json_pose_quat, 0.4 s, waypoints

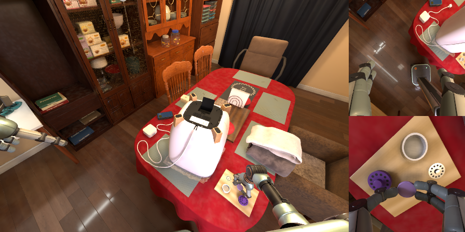R 341 -441 39, 0 -1 -100, 99 11 0, 29, tips 0 -25 129, 12 21 130, -12 22 131. L 403 364 591, 24 -7 -97, -10 -99 5, 126, tips 0 75 145, 12 -74 147, -12 -74 147. Base. Camera 132 -10 930, 70 -9 -71, -13 -99 0
{"right": {"position": [0.341, -0.441, 0.039], "rotation": [0.003, 0.669, 0.744, -0.002], "gripper": 0.029, "thumb": [0.000, -0.025, 0.129], "index": [0.012, 0.021, 0.130], "middle": [-0.012, 0.022, 0.131]}, "left": {"position": [0.403, 0.364, 0.591], "rotation": [0.031, 0.991, -0.047, 0.125], "gripper": 0.126, "thumb": [0.000, 0.075, 0.145], "index": [0.012, -0.074, 0.147], "middle": [-0.012, -0.074, 0.147]}, "base": [0.000, 0.000, 0.000]}

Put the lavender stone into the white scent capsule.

{"right": {"position": [0.355, -0.389, 0.040], "rotation": [-0.002, 0.570, 0.822, -0.001], "gripper": 0.014, "thumb": [0.000, -0.022, 0.128], "index": [0.012, 0.019, 0.130], "middle": [-0.012, 0.018, 0.129]}}
